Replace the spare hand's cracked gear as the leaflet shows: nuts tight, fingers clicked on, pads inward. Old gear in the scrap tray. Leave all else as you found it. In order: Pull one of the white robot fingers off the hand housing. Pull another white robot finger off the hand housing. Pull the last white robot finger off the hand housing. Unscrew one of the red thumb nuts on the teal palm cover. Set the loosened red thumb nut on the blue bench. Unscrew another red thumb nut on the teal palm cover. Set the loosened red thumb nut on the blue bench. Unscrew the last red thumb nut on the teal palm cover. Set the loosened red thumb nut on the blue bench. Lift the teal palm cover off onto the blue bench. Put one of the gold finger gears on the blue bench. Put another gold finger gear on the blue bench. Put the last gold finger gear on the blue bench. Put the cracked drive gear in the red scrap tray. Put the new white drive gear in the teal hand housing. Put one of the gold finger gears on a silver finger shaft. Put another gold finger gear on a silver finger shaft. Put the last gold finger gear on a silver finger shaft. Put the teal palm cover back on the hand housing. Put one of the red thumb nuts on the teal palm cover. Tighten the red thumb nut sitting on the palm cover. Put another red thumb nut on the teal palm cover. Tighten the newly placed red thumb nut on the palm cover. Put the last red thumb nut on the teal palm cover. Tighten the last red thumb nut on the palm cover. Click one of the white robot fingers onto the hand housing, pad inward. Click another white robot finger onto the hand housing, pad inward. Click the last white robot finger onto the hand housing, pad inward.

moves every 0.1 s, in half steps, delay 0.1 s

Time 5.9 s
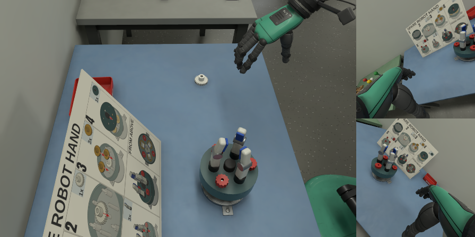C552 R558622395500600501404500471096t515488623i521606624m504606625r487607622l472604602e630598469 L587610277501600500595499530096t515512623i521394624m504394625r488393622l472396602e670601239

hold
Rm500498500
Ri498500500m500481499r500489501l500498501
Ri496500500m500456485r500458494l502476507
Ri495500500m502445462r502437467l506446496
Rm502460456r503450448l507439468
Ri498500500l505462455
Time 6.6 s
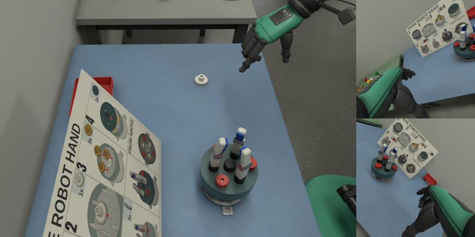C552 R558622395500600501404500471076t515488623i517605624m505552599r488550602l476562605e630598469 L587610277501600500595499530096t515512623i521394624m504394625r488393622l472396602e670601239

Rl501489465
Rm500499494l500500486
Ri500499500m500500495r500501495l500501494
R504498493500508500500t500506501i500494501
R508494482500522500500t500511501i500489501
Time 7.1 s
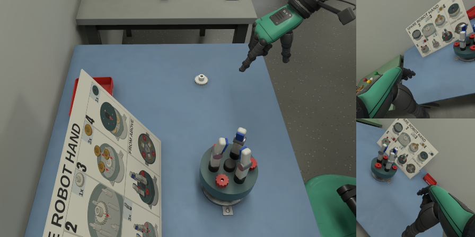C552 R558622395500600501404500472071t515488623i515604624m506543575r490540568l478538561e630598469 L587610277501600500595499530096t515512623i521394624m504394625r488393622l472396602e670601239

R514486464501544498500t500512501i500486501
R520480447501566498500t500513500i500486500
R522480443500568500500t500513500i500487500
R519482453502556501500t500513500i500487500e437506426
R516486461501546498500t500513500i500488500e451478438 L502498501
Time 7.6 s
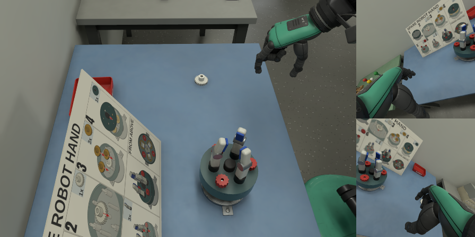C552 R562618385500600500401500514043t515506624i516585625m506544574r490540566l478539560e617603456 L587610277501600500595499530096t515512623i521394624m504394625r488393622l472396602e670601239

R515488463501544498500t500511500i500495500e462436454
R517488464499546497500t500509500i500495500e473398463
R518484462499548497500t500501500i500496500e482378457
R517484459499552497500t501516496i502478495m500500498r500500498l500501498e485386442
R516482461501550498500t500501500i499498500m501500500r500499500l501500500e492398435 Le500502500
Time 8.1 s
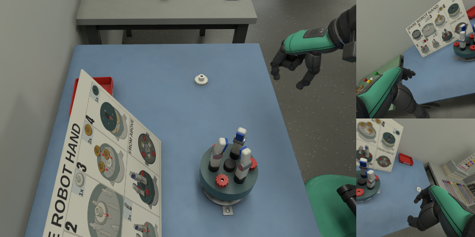C552 R567614373500600500419500559022t515521624i516572625m506543574r490540566l478539560e607584443 L587610277501600500595499530096t515512623i521394624m504394625r488393622l472396602e670601239

R513486466501544498500i499504501m500500501e499418439
R510488476500534500500r500500501l500500501e501446452
R505492487500518500500e501476475
Re501492491
hold
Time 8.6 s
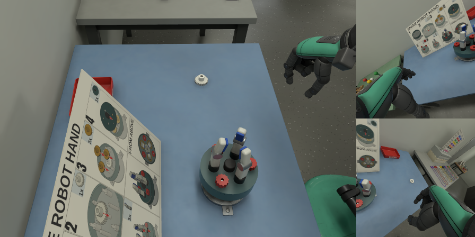C552 R569611367500600501440499580020t515522624i515571626m506543574r490540566l478539560e606565429 L587610277501600500595499530096t515512623i521394624m504394625r488393622l472396602e669601239

hold
B501499502
B504491511
B508479525
B514467539
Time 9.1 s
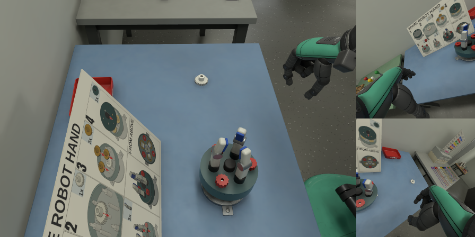C552 R568611366500600501439499579020t515522624i515571626m506543574r490540566l478539560e604565429 L587610276501600500595499531096t515512623i521394624m504394625r488393622l472396602e670601239

B519457551
B523450561
B525446567
B526445568
B525447566
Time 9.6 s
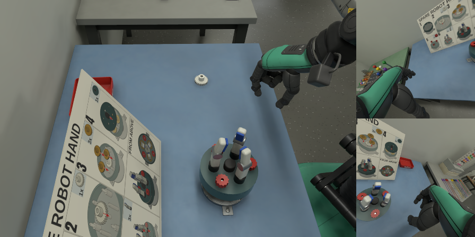C552 R549611357500600500423500564020t515522624i515571626m506543574r490540566l478539560e575565427 L588610274501600500586499551096t515512623i521394624m504394625r488393622l472396602e676601254

B522452559
B518460549
B513470536
B507483521
hold
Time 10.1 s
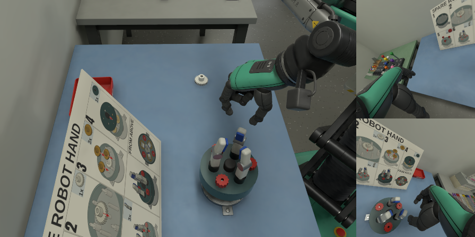C552 R535612346500600500413500548020t515522624i515571626m506543574r490540566l478539560e546565418 L588610271501600500575499566096t515512623i521394624m504394625r488393622l472396602e680601269

hold
hold
hold
R496502502
hold
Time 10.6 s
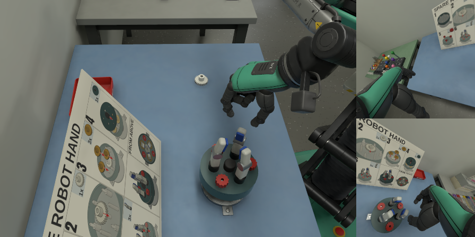C552 R536611345500600500412500548020t515522624i515571626m506543574r490540566l478539560e544565417 L589610271501600500575499567096t515512623i521394624m504394625r488393622l472396602e680601270

hold
hold
R506506494
R509516489501500503500e504492489
R508524491e509482489
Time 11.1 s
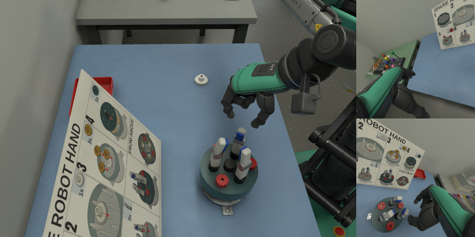C552 R537613345500600500412499548020t515522624i515571626m506543574r490540566l478539560e544566417 L589610271501600500575499567096t515512623i521394624m504394625r488393622l472396602e680601270

R505526496e509482493
R503528499e506486497
R502528501e508486495
R500528500e508486495
R500526500t500504500i500497500e505492496
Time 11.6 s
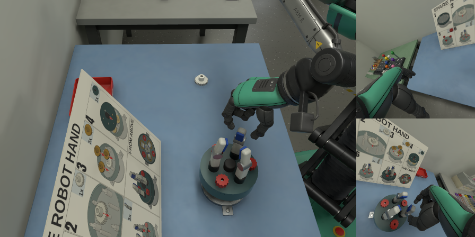C552 R538620344498600501412498548020t515522624i515571626m506543574r490540566l478539560e546561415 L589610271501600500575499567096t515512623i521394624m504394625r488393622l472396602e680601270

R500516500t500506500i500495500
Rt500506500i500495500
Rt500505500i500494500
R502498501500498500500t500504500i500494500
Rt500504500i500494500
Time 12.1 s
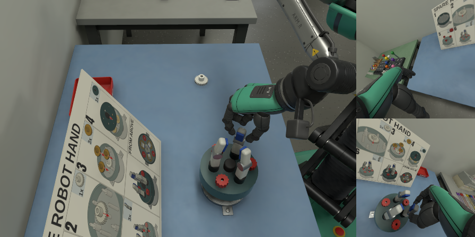C552 R537623344498600501412498548010t515529624i516565626m506543574r490540566l478539560e547561414 L589610271501600500575499567096t515512623i521394624m504394625r488393622l472396602e680601270

Rt500504500i500494500
Rt500504500i500499500
R500500500t500506498i501492497
Rt502519493i504478491m500500497r500500497l501500498
Rt504532485i507466483
R500496500t504535482i507464480m500500497r500500497l501500497
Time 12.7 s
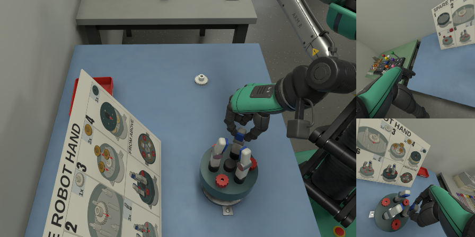C552 R537623344498600501412498547004t515533624i516561626m506544574r490540566l479539559e547561415 L589610271501600500575499567096t515512623i521394624m504394625r488393622l472396602e680601270

R500478500m500500497r500500497l501500497
R498460503500498500500m500500497r500500497e510476511
R484456519500490500500m500500497r500500497l500500498e512468535
R468466539500480500500t505534483i507464480m500500497r500500497l500500498e503484562
R447490562500472500500e492510593
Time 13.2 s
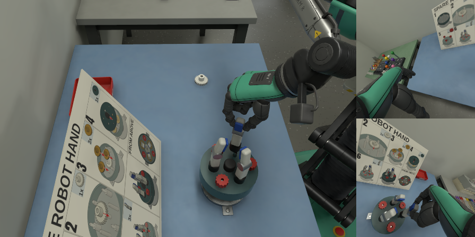C552 R535616346498600501409498542003t515534623i516560625m506544568r490540560l479539555e548557418 L589610271501600500575499567096t515512623i521394624m504394625r488393622l472396602e680601270

R432514576500464500500m500500497r500501497l500501498e484542614
R427530580498462499500e489560621
R428536578500462500500m500500497l500501498e501562617
R431536578500462500500r499501499e510576613
R431536578500462500500
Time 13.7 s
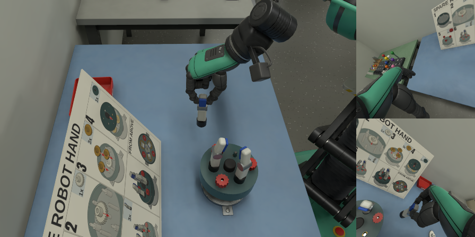C552 R517622366500600501401499510003t515534624i516560625m506544564r491541557l479540552e547567447 L589610271501600500575499566096t515512623i521394624m504394625r488393622l472396602e680601270

R430538579499462502500m500501499r499501499l500501499
R430536579499462502500
R430536579499462502500
R428536578501462503500r500502499
R429540577501462503500
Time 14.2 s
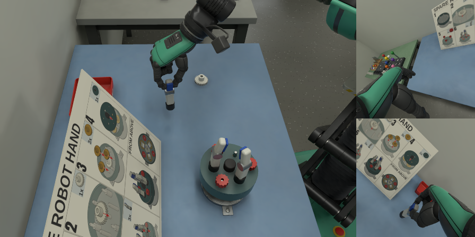C552 R498632388501600502403501475004t515534624i516560625m506545563r490542556l478541551e555588471 L589610271501600500575499567096t515512623i521394624m504394625r488393622l472396602e680601270

R434540572500464500500
R449538558500472500500
R465532540499482502500
R484518519
R495504504499498502500
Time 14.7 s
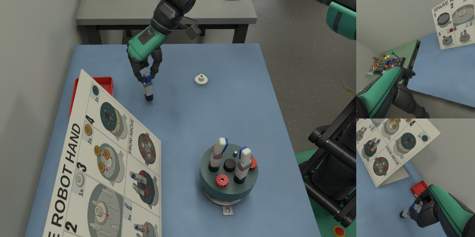C552 R485642403501600503413502451004t515534624i516560625m506545563r490543556l478542551e562595478 L589610271501600500575499567096t515512623i521394624m504394625r488393622l472396602e680601270

R500500500
hold
hold
R501506498499500502500
R503514499498500503500
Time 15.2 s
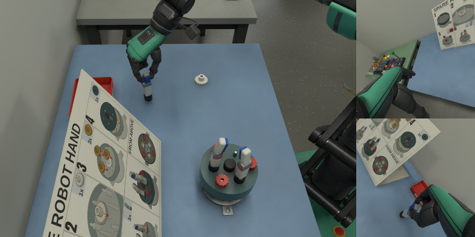C552 R484643403500600502413501451004t515534624i516560625m506545563r490543556l478542551e562596479 L589610271501600500575499567096t515512623i521394624m504394625r488393622l472396602e680601270

R502518501498500503500
R502516501498500503500t504526489i505472487
R502510501t501509497i501490497
Rt500499500i500501500
Rt500499500i500501500
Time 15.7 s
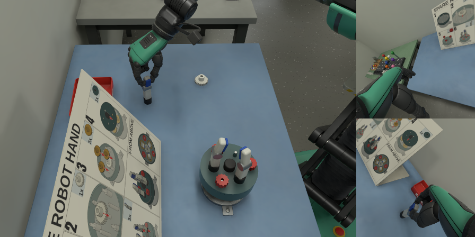C552 R484646403497600500413498450005t515533624i516561626m506545563r490543556l478542551e563597480 L589610271501600500575499567096t515512623i521394624m504394625r488393622l472396602e680601270

Rt500499500i500501500
Rt500498500i500502500
Rt500495500i500505500m500500502r500499501l500499501
Rt500489500i499510499m500501504r500499502
Rt500492501i499507500m500499507r500498506l500499504
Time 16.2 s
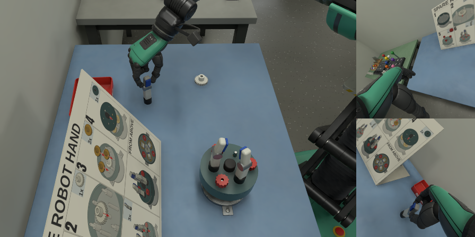C552 R484647403498600501413498450010t515530624i516564626m506545563r490543556l478541551e563597480 L589610271501600500575499567096t515512623i521394624m504394625r488393622l472396602e680601270

Rm500499504r500499504
R500498500m500498505r500499506l501499506
Rm500499504r500499505
Rl501499504
Rm500500502
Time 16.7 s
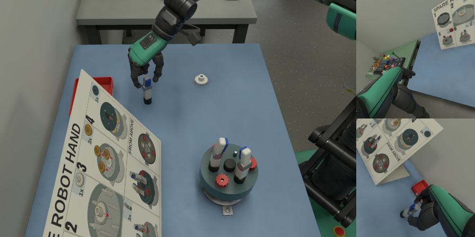C552 R484646403498600501413498450021t515522625i515572626m506543572r490541564l478539558e563597480 L589610271501600500575499567096t515512623i521394624m504394625r488393622l472396602e680601270

Rt500501500m500501502r500500501
R500496500
R500484500
R500472500
R500464500
R502460497500498500500
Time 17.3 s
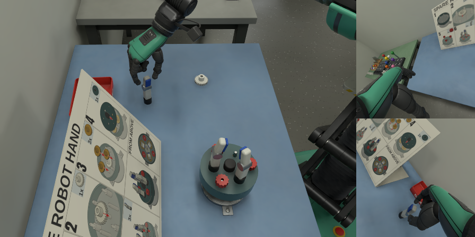C552 R484642403498600501413498450020t515522625i515572626m506544574r490540566l479539559e563597480 L589610271501600500575499567096t515512623i521394624m504394625r488393622l472396602e680601270

R515458479500488500500
R528456456500478500500
R543456435501470498500
R553454418501462498500
R556456412500458500500
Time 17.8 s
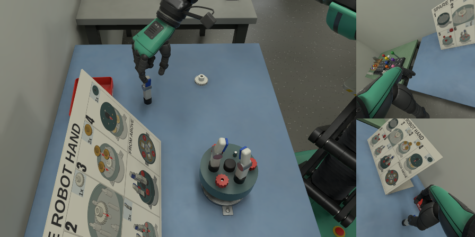C552 R490632395498600500421499438020t515522625i515572626m506544574r490540566l479539559e561594478 L589610271501600500575499567096t515512623i521394624m504394625r488393622l472396602e680601270

R556460412500458500500
R557460411501458498500
R557460411501458498500
R556460412498458499500e472458449
R556460412498458499500
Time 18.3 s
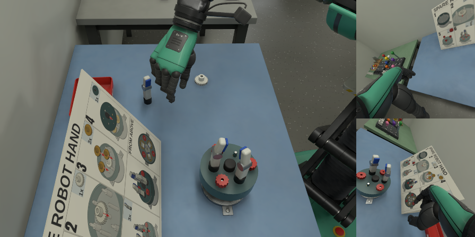C552 R507620368499600502455501411020t515522625i515572626m506544574r490540566l479539559e553585468 L589610271501600500575499567096t515512623i521394624m504394625r488393622l472396602e680601270

R556458412498460499500
R557462411499460497500
R555470411500458500500e478462427
R553484418500460500500
R540502440498472499500
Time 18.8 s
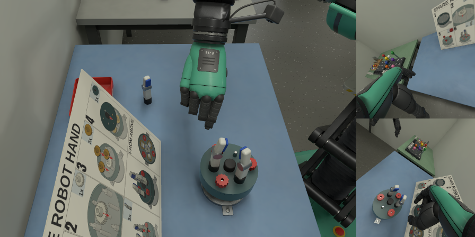C552 R522611344499600502493502400020t515522625i515572626m506544574r490540566l479539559e545574450 L589610271501600500575499567096t515512623i521394624m504394625r488393622l472396602e680601270

R524520463498484499500
R509518485500492500500
hold
hold
hold
R502508501500502500500
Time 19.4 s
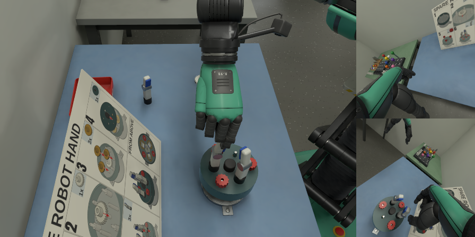C552 R527614337499600502505502400020t515522625i515572626m506544574r490540566l479539559e543573442 L589610271501600500575499567096t515512623i521394624m504394625r488393622l472396602e680601270

R503518502
R503528502500502500500
R502534501
R500536500
R500532500t500504500i500495500e499506502
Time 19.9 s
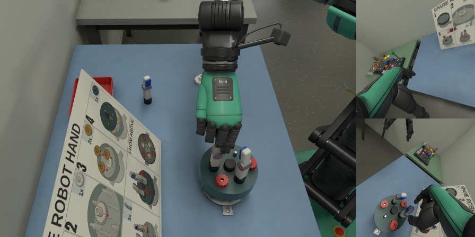C552 R527620337499600502503502400020t515523625i515572626m506544574r490540566l479539559e543575443 L589610271501600500575499567096t515512623i521394624m504394625r488393622l472396602e680601270

R500520500t500506500i500493500e501500503
Rt500506500i500493500
R502500501500498500500t500506500i500493500
Rt500505500i501493500
Rt500505500i501493500
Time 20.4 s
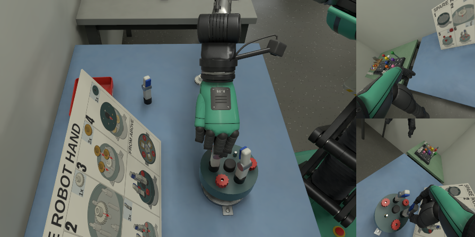C552 R527624337499600502504502400010t515529625i515564626m506544574r490540566l479539559e543576443 L589610271501600500575499567096t515512623i521394624m504394625r488393622l472396602e680601270

R500500500500498500500t500505499i500498499
Rt501508498i502490497m500500499
Rt502522491i504476490m500500497r500500498l500501498
Rt504534484i507465482r500500497l501500497
Rt505536482i508463480m500500497l501500497
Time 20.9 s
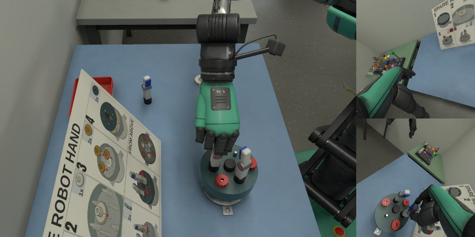C552 R527624337499600502505502400004t515533624i515560626m506544573r490540565l479539558e543576443 L589610271501600500575499567096t515512623i521394624m504394625r488393622l472396602e680601270

R500496500m500500497r500500497l501500497
R500478500m500500497r500500497
R499460506500502500500m500500497l500500498
R493454531499510502500m500500497r500500497l500500498
R486464559500518500500
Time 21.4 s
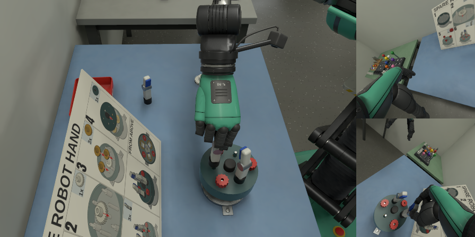C552 R527619338499600502503502400003t515534624i516560626m506544568r490540560l479539554e543575443 L589610271501600500575499567096t515512623i521394624m504394625r488393622l472396602e680601270

R474488587500524500500i508463479m500500497r500501497l500501498
R467514606500530500500
R468530613501534498500m500500497
R468534613501534498500r500501499l500501499
R469536612503532499500
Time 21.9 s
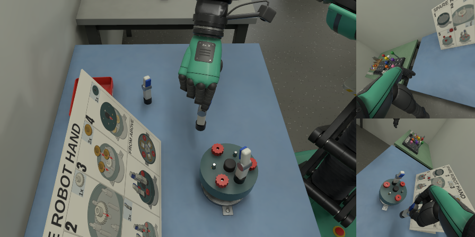C552 R519620364500600501477501403003t515534624i516560626m507544564r490541557l479540552e550583464 L589610271501600500575499566096t515512623i521394624m504394625r488393622l472396602e680601270

R469538612503532499500
R467536611502532501500m500501499r499501499l500501499e563560563
R466536612500534500500e565562555
R467536611501534498500e562556544
R467536611503532499500e562546537
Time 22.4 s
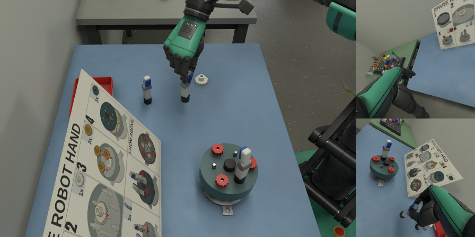C552 R510630394500600501448501415004t515534624i516560626m507545563r490542556l478542551e567599482 L589610271501600500575499566096t515512623i521394624m504394625r488393622l472396602e680601270

R469540612503532499500
R468540604502532501500
R475540585502526501500
R483536560502516501500e532520509
R491520532502508501500
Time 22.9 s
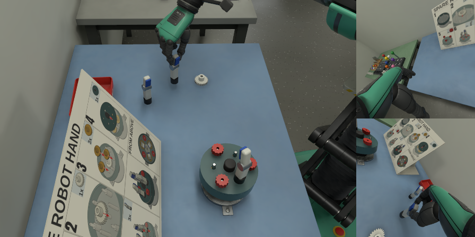C552 R503641421500600501427501432004t515534624i516560626m507545563r490542556l478542551e583608490 L589610271501600500575499567096t515512623i521394624m504394625r488393622l472396602e680601270

R497506510
hold
hold
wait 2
R500506500
R500514500499500502500
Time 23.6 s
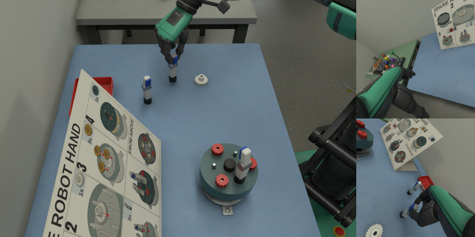C552 R502643423500600502425501433004t515534624i516560626m507545563r490542556l478542551e585610491 L589610271501600500575499567096t515512623i521394624m504394625r488393622l472396602e680601270

R500518500496500502500
R502516501t503527488i506471486
R502510501499500502500t501510497i502489497
Rt500499500i500501500
Rt500499500i500501500
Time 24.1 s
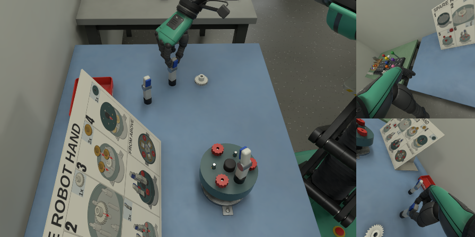C552 R502646423499600500426499433005t515533624i515560626m507545563r490542556l478542551e586611491 L589610271501600500575499567096t515512623i521394624m504394625r488393622l472396602e680601270

Rt500499500i500501500
Rt500498500i499502500
Rt500495500i499505500m500500502r500499501l500499501
Rt500489500i499510499m500501504r501497503
Rt500492500i500508499m500499505r500499506l501498505
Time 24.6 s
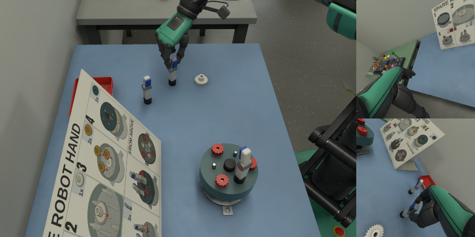C552 R502647423499600500426499433010t515530624i515564626m507545563r490542556l478542551e587611491 L589610271501600500575499567096t515512623i521394624m504394625r488393622l472396602e680601270

R500498500t500496500i500504500m500498507r500499505l501499503
Rl501499506
Rm499499505r500500502
Rr500500502l500499504
Rm500500502r500500502l500500502
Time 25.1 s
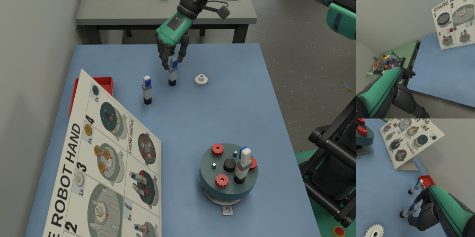C552 R502646423499600500426499433020t515522624i515572626m507543572r490540563l479540558e587611491 L589610271501600500575499567096t515512623i521394624m504394625r488393622l472396602e680601270

Rr500500502
Rr500500502
Rm500500501
R500496500
R500484500
R500472500
R502464501
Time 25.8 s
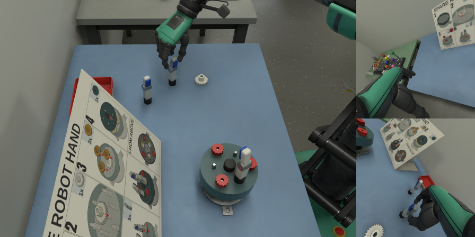C552 R502645423498600500426499433020t515522624i515572626m507543574r490540566l478539560e586611491 L589610271501600500575499567096t515512623i521394624m504394625r488393622l472396602e680601270

R503460495
R513458470500502500500e482494494
R523456442500504500500e471490490
R533458417501504498500e458480485
R539462402501504498500e446466477
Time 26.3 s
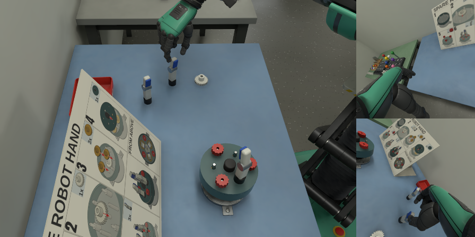C552 R505634417498600500424499435020t515522624i515572626m507543574r490540566l478539560e582609490 L589610271501600500575499567096t515512623i521394624m504394625r488393622l472396602e680601270

R541464394500506500500e441456474
R544466394500506500500e436454467
R544466394501504498500e431452455
R541466394501504498500
R541464394498506499500
